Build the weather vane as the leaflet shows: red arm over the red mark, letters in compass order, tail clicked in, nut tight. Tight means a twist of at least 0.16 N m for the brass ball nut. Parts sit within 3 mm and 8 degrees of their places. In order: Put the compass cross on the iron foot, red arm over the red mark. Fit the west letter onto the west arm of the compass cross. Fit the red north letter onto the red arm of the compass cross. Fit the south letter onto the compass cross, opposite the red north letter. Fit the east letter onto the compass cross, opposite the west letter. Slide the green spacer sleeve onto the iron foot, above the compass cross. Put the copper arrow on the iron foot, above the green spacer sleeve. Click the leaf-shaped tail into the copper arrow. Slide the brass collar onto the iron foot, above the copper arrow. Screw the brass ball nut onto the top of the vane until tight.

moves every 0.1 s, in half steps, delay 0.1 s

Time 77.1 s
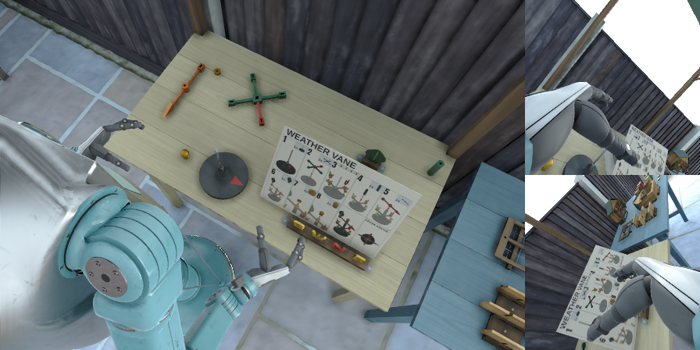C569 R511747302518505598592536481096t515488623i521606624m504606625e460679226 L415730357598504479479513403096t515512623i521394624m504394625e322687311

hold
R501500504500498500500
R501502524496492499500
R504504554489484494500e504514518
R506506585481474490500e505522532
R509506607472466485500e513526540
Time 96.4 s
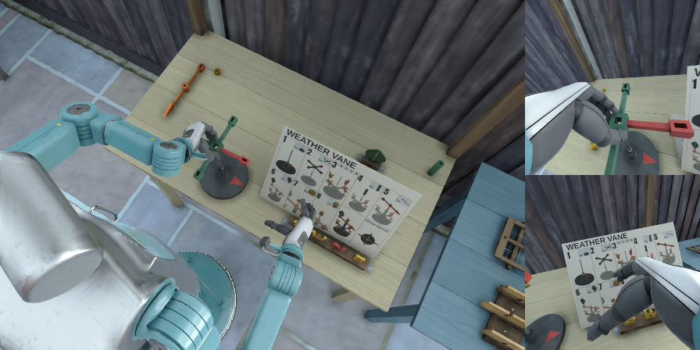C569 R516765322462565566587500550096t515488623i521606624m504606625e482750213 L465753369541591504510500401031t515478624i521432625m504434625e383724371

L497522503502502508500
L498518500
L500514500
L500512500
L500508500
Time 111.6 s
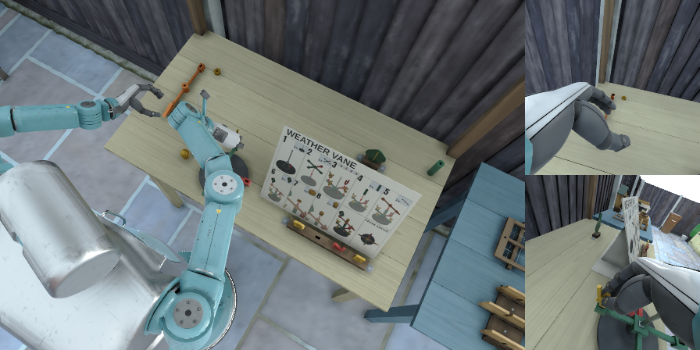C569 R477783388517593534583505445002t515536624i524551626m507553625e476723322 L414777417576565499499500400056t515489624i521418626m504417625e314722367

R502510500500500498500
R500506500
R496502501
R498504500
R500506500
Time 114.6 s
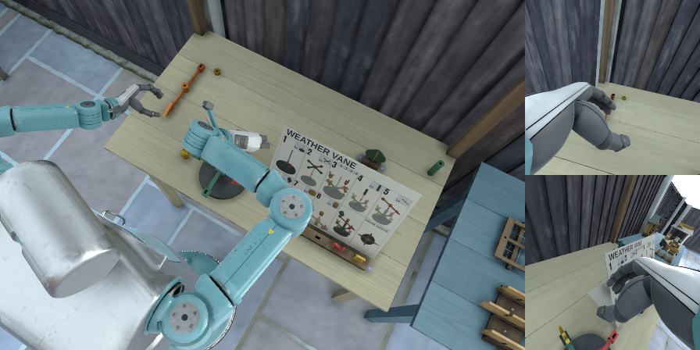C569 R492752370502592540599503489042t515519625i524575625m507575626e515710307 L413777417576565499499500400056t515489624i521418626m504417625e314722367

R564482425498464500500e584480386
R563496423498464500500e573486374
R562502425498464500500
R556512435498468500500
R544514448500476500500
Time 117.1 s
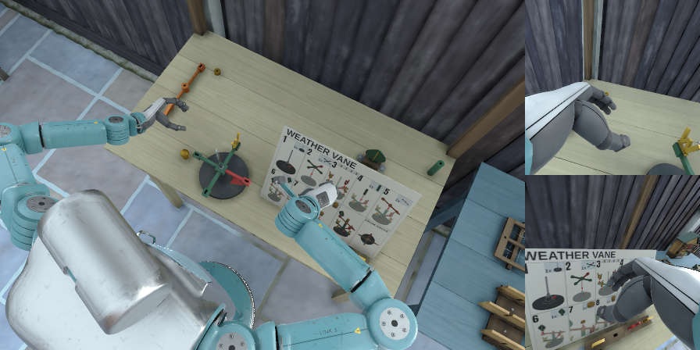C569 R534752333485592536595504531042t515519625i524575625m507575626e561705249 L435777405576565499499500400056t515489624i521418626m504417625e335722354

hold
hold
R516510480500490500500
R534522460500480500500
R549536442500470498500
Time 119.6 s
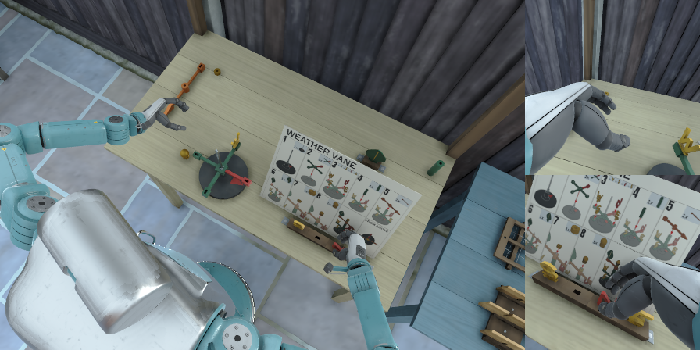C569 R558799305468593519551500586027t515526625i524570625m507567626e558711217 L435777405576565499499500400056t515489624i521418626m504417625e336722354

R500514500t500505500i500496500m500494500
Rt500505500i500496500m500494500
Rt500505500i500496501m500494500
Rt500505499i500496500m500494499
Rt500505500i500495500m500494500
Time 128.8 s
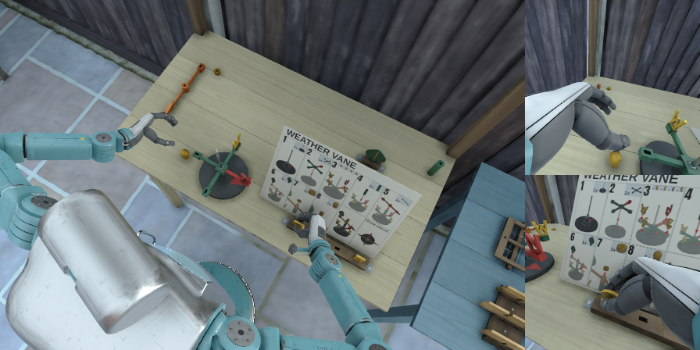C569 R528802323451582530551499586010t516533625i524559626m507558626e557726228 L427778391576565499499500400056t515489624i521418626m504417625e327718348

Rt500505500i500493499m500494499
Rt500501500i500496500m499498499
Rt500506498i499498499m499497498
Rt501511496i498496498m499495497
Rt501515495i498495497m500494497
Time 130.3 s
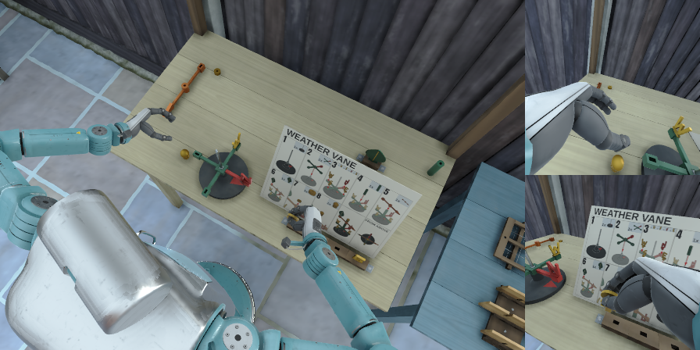C569 R520780324450581531550498586002t515537624i524553626m506553626e559716226 L424778396580560495499493400056t515489624i521418626m504417625e327717348

R422430525503496503500e504500540 L481500527492500491500
R419436532503496503500e504508554 L477502525492500491500
R416442537503496503500e501512571 L475504526494500491500
R413448541503498503500e497516589 L475504526494500491500
R412454548e489518603 L474502524496498491500
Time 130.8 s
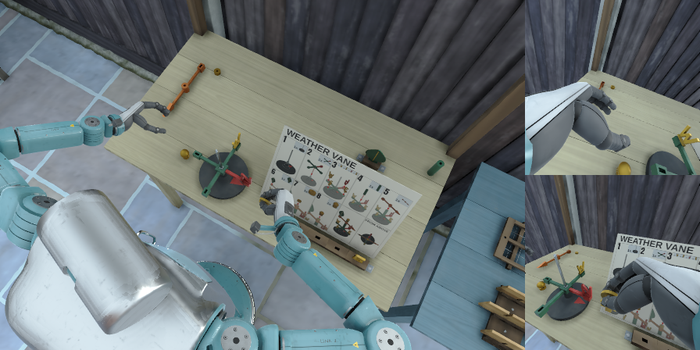C569 R499763332447579531548498588001t515537624i524553626m506553626e560716238 L419779403584553491498487401056t515489624i521418626m504417625e326716347

R413458551502498502500e479516611 L474502522498498492500
R414464557e469514615 L472502520500498492500
R415472561500500502500e460510617 L470500521502498491500
R416478567 L469502517502498491500e491520479
R419486571498500500500 L468500515505498493500
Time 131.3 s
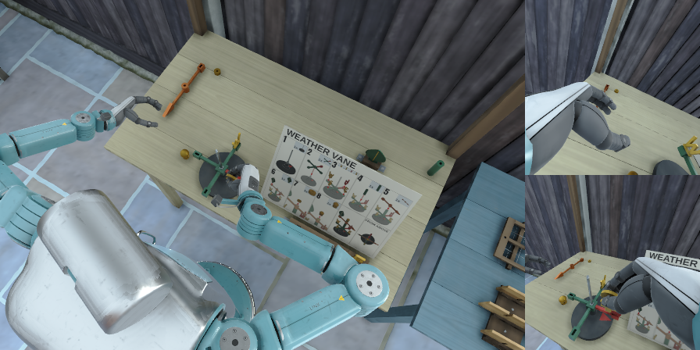C569 R476753346446578531547498588001t515537624i524553626m506553626e554720267 L411779408588546492498486401056t515489624i521418626m504417625e324721343

R422494574 L468498513509498492500
R424504576498500500500e425504590 L467500507509500492500
R427516579498502500500 L468500503509500492500
R435530579496502499500 L471500500509498494500
R443548578496502499500i498493497 L473500498507498494500
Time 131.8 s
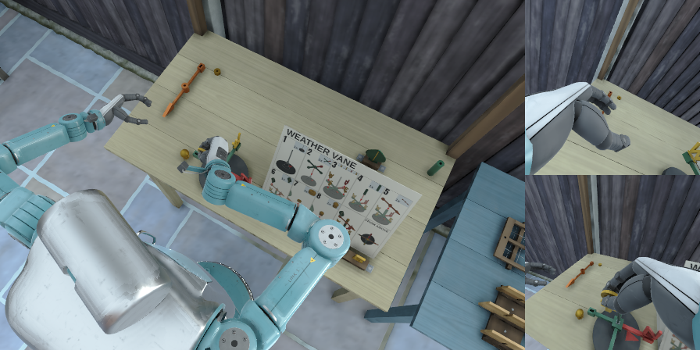C569 R456754366446579529548500588001t515537624i524553626m506553626e536721292 L403778411591541496498493400056t515489624i521418626m504417625e322726337

R454566569496502499500e431524539 L479498496507498494500
R467582556e438530526 L483500496507500496500
R480588539498502498500e451536511 L485500495505500497500
R491582522498502498500e464538502 L487498495505500497500
R498560509e481528496 L493500495
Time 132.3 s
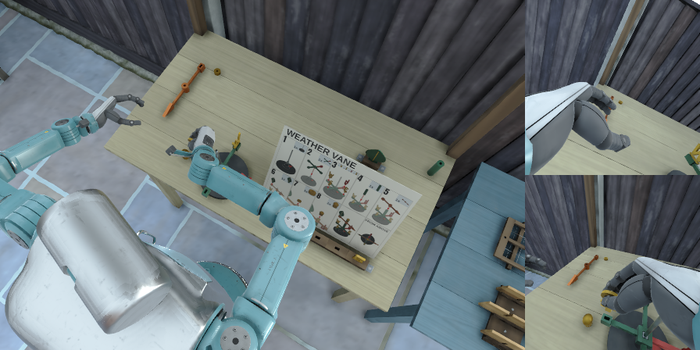C569 R446773381447581527549503587001t515537624i523553625m506553626e518728301 L398778410593538499499499400056t515489624i521418626m504417625e321730331

R500530502 L497500497
hold
hold
hold
R502508498502500500500
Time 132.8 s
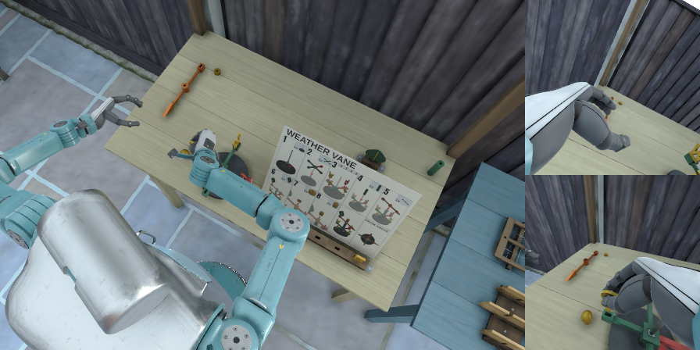C569 R446778381448581527549503587001t515537624i523553625m506553626e515732301 L397778409593537499499500400056t515489624i521418626m504417625e320731329

R499516496504500499500
R499518496503500497500
R499516496503500497500
R500514498
R502512500
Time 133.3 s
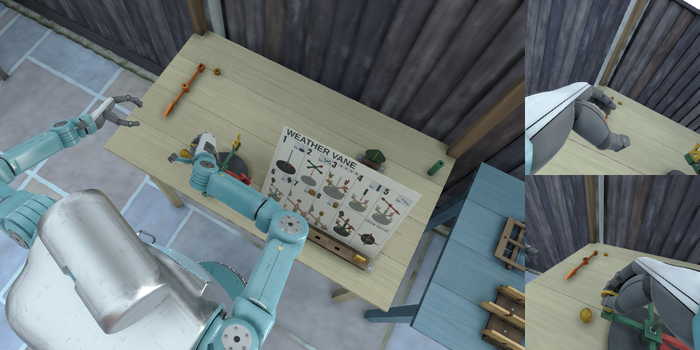C569 R445782381449581529549500587001t515537624i523553625m506553626e515734300 L397778409593537499499500400056t515489624i521418626m504417625e320731329

R500506500
R498504498
R498504498
R500506500
hold
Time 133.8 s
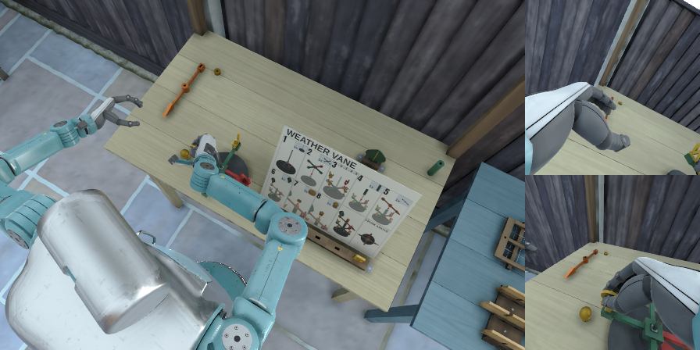C569 R445784381449581529549500587001t515537624i523553625m506553626e514735299 L397778409593537499499500400056t515489624i521418626m504417625e320731329

hold
hold
hold
R498512500501500494500t500508498i499496499m500496499
R498520498499500488500t500501500i500499500m500499500
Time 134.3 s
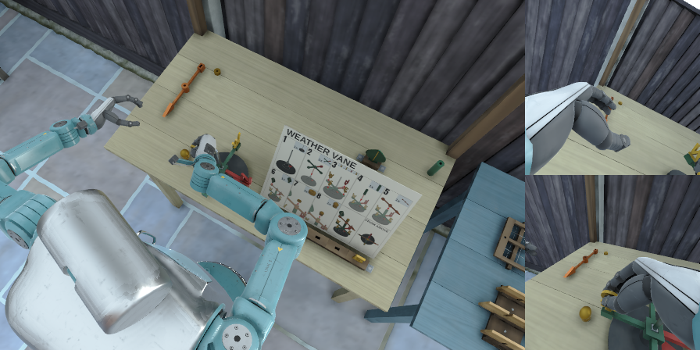C569 R446784381449581529549500587001t515537624i523553625m506553626e514736299 L397778409593537499499500400056t515489624i521418626m504417625e320731329

R498516498t500499500i500501500m500501500
Rt500499499i500501499m500501499
Rt500498499i500502499m500502499
Rt500498500i500503500m500503500
R500500500t500493500i500509500m500509500
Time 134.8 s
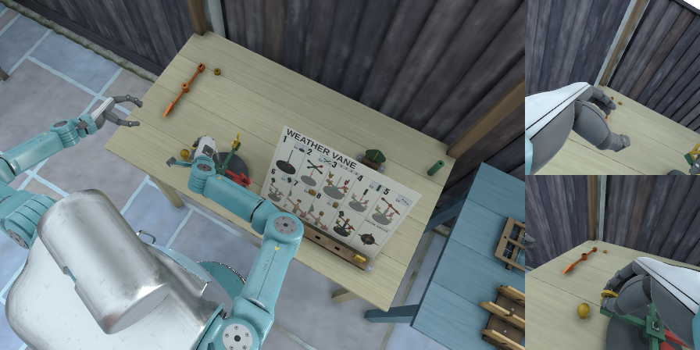C569 R445787381453584529549497587006t515534624i523555625m506555625e512736300 L397778409593537499499500400056t515489624i521418626m504417625e320731329

R500496500t500488500i500514500m500514500
R500478500t500485500i500517500m500517500e506484507
R500460500e510474510
R500448500t500495500m500507500
R503442497500498500500
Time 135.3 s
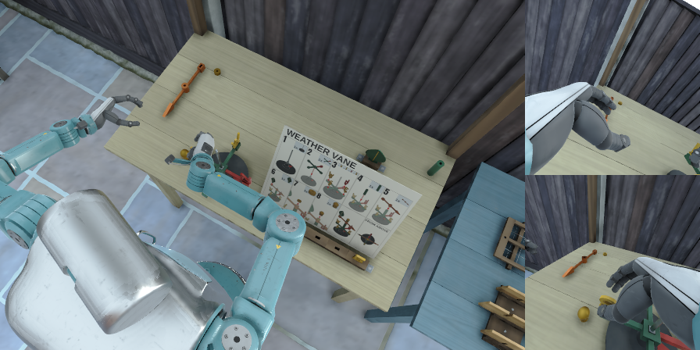C569 R445782380453583529549497587040t515519624i524574625m506574626e513734301 L397778409593537499499500400056t515489624i521418626m504417625e320731329

R514428491
R530418479498496498500e547452498
R548418467496496499500e565446488
R561426458496496501500e574452474
R571438452496496501500e579460458
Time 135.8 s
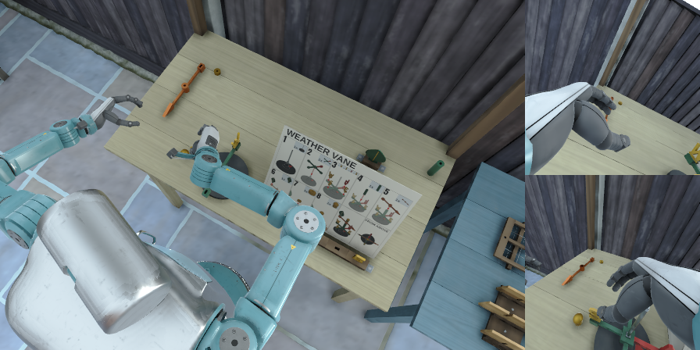C569 R453762375453584526547499588042t515518624i524575625m506575626e523723300 L397778409593537499499500400056t515489624i521418626m504417625e320731329

R578446446496496501500e578464446
R582458444496496501500e578468436
R583466441498496498500e575470429
R587476440496496499500e571474419
R589482440496496499500e565476412
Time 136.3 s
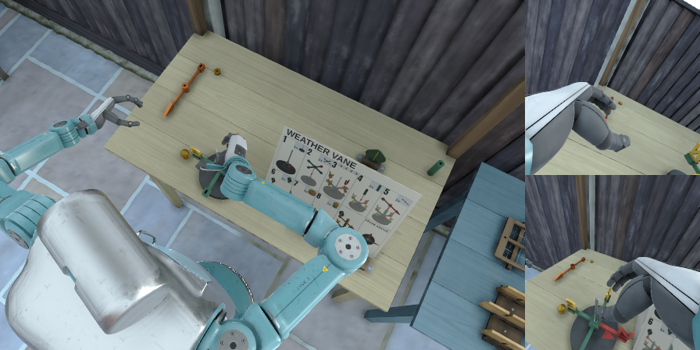C569 R474750361452585523544500590042t515518624i524575625m506575626e543714286 L397778409593537499499500400056t515489624i521418626m504417625e320731329

R589488440e559480403
R589494440498498498500e548480402
R589500440498498498500
R589506438496498499500
R589510440496500499500
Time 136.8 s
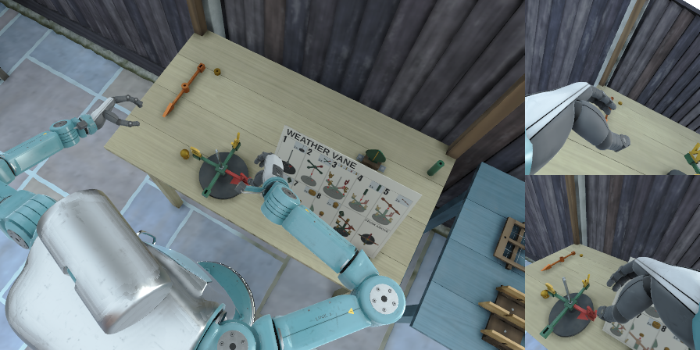C569 R497748345452586520542502591042t515518624i524575625m506575626e558709261 L397778409593537499499500400056t515489624i521418626m504417625e320731329

R587514440497500497500
R588520442497500497500
R588524442497500497500
R588528442497502497500
R586530443497502497500
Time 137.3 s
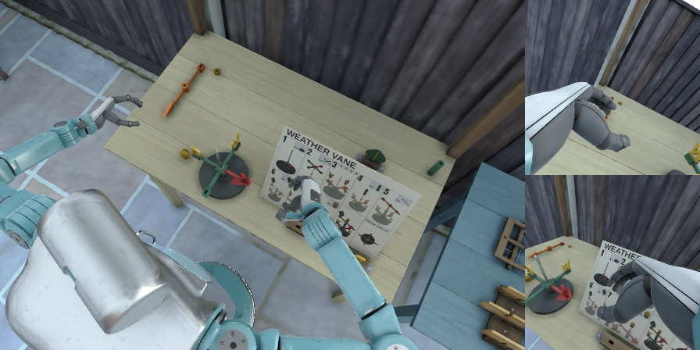C569 R521753329455587518542503591042t515518624i524575625m506575626e561707233 L397778409593537499499500400056t515489624i521418626m504417625e320731329

R584534443497502497500
R584538443499502494500
R582544445499504494500
R581546448499504494500
R579550448497504495500
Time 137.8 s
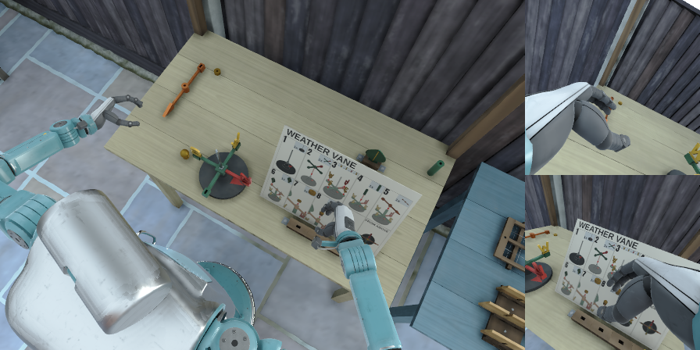C569 R543763315458589518545502589042t515518624i524575625m506575626e558704214 L397778409593537499499500400056t515489624i521418626m504417625e320731329

R579554448497504495500
R575558449499504494500
R573562451499504494500
R570568454498504492500
R563574460498506492500
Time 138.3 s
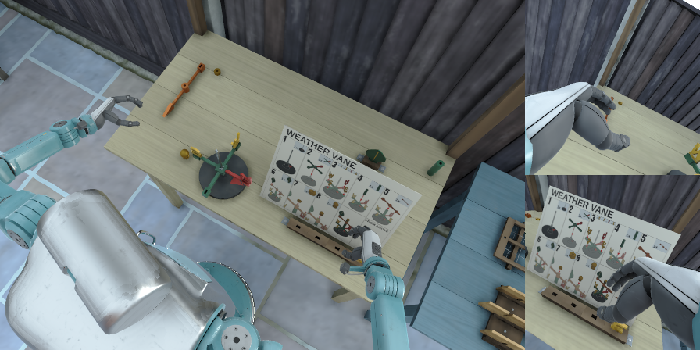C569 R563778301463591519548502588042t515518624i524575625m506575626e555703208 L397778409593537499499500400056t515489624i521418626m504417625e320731329

R549572469499504494500
R532566479497502497500
R518540488499502496500
hold
hold
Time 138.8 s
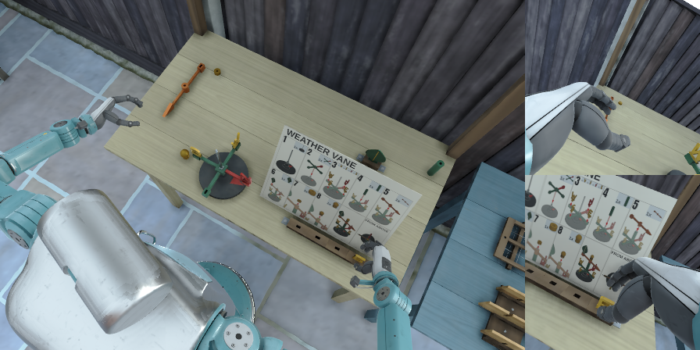C569 R573793296467593519551500586042t515518624i524575625m506575626e556707211 L397778409593537499499500400056t515489624i521418626m504417625e320731329

R500500500
hold
hold
R501514504t500505500i500496500m500495500
R501528506498498502500
R501532504t500505500i500496500m500495500
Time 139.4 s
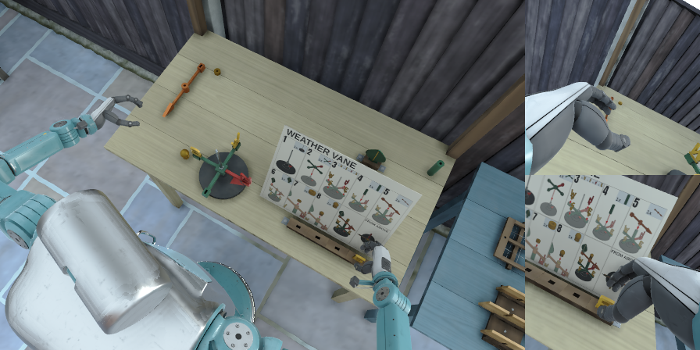C569 R573795296468593519551500586038t515521624i524573625m506573626e556708211 L397778409593537499499500400056t515489624i521418626m504417625e320731329

R500526502t500504500i500496500m500494500
R500522500t500504500i500496500m500495500
R500520500i500496500m500494500
R500514500t500504500i500496500m500494500
Rt500504500i500496500m500494500
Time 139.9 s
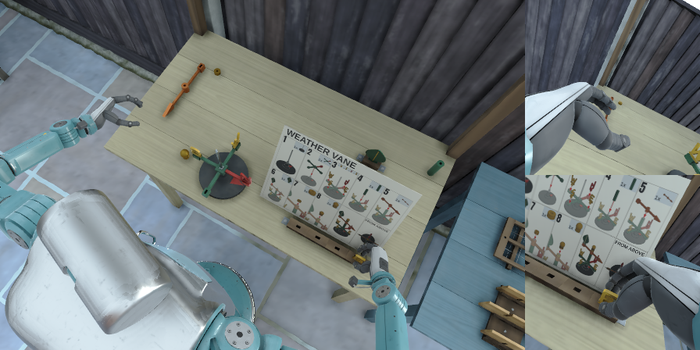C569 R573801296467593518550501586025t515526624i523567625m506565626e557712214 L397778409593537499499500400056t515489624i521418626m504417625e320731329

Rt500504500i500496500m500494500
Rt500504500i500496500m500494500
Rt500504500i500496500m500494499
Rt500504500i500496500m500494499
Rt500504500i500495500m500495500
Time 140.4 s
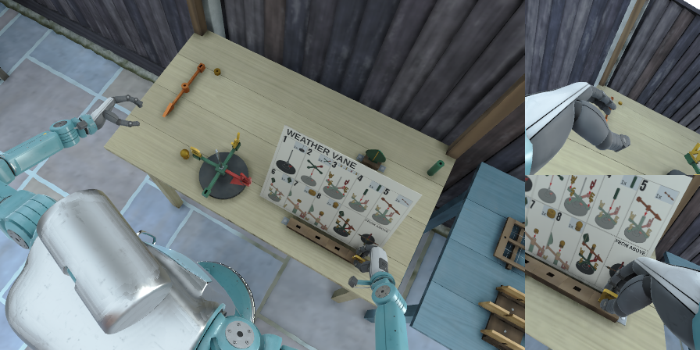C569 R573801296467593518550501586011t515532624i524561625m506555625e557712215 L397778409593537499499500400056t515489624i521418626m504417625e320731329

Rt500504500i500495500m500496500
Ri500495500m500501500
Rt500499500i500495500
Ri500495500
Rt500505499i500499499m500496499
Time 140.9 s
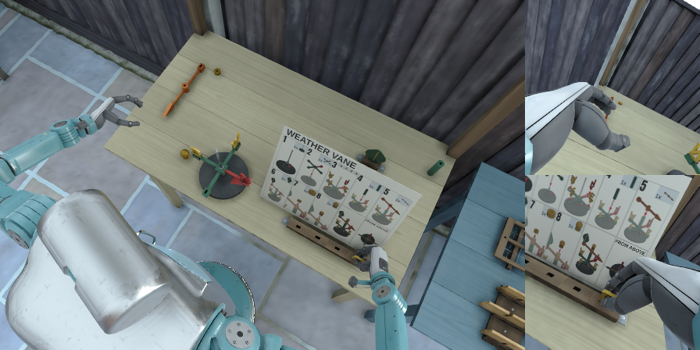C569 R573801296467593518550501586005t515534625i524554626m506554626e557712215 L397778409593537499499500400056t515489624i521418626m504417625e320731329

Rt501512497i499499499m500494498
R500494500t501516495i499497498m500493497
R500484500i499495498
R500476500i499494497m499492496
R500474500
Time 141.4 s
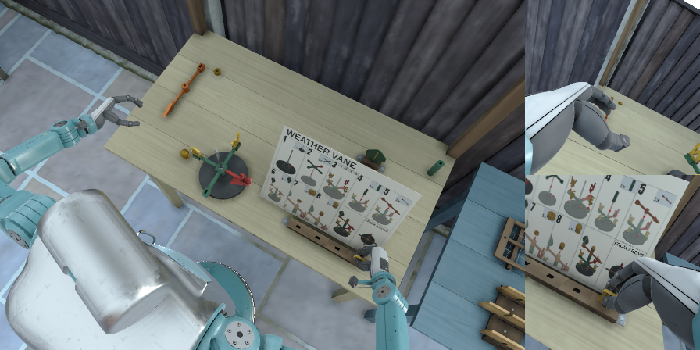C569 R573799296467593518550501586002t516537624i524554625m507553626e557711214 L397778409593537499499500400056t515489624i521418626m504417625e320731329

R500478500
R500490500
hold
hold
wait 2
B499504497
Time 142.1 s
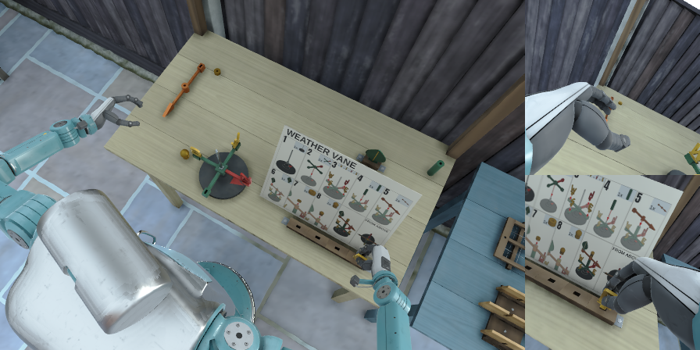C569 R573796296467593518550501586001t516537624i524554625m507553626e557709212 L397778409593537499499500400056t515489624i521418626m504417625e320731329

B498511490
B496520483
B494528477
B493535471
B492542464
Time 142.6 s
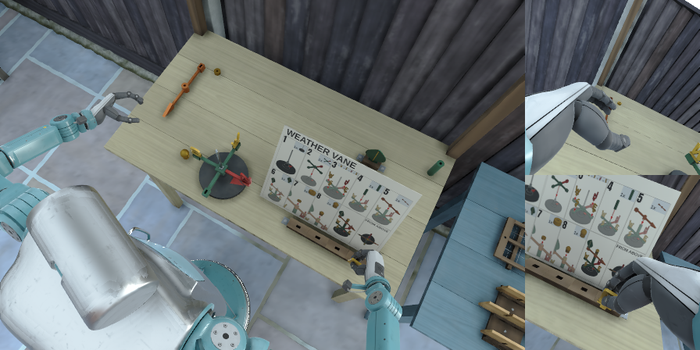C569 R567796292468593520554501584001t516537624i524554625m507553626e547709209 L397778413593537495494500400056t515489624i521418626m504417625e316731337

B491548459
B490553454
B490558450
B490562447
B489565445
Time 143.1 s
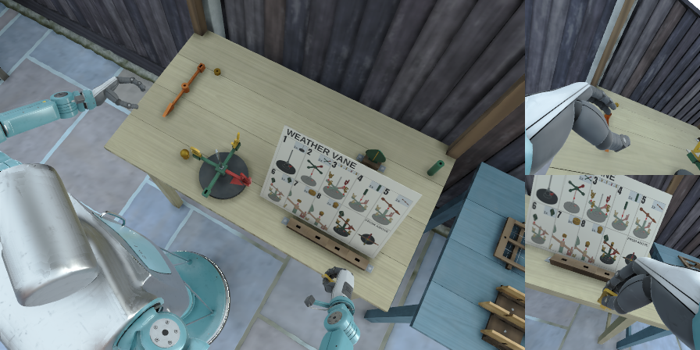C569 R545796280471593525567501574001t516537624i524554625m507553626e512709201 L396778426591537480478500402056t515489624i521418626m504417625e305731364

B488568443
B488569441
B489569441
B489568442
B489567443
